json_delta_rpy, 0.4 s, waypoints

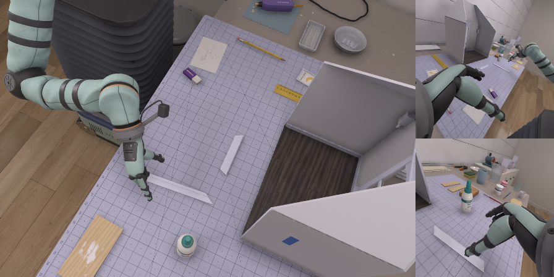R 441 -496 108, 46 10 -88, 22 -98 0, 56, tips 14 -7 104, 13 87 105, 5 37 62. L 337 48 203, -46 -73 -51, -86 51 5, 81, tips 13 10 103, 18 -89 104, 3 -89 105. Camera 595 -707 834, -11 44 -89, 90 42 10

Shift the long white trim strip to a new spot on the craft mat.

{"right": {"position": {"x": -27.0, "y": -19.4, "z": 23.0}, "rotation": {"roll": 0.0, "pitch": 0.1, "yaw": -0.1}, "grip": 0.73, "thumb": {"thumb_x": -1.4, "thumb_y": -3.3, "thumb_z": -0.7}, "index": {"index_x": -0.4, "index_y": 2.4, "index_z": -1.1}, "middle": {"middle_x": 0.0, "middle_y": 0.0, "middle_z": 0.2}}, "left": {"position": {"x": -0.4, "y": -0.1, "z": -0.1}}}
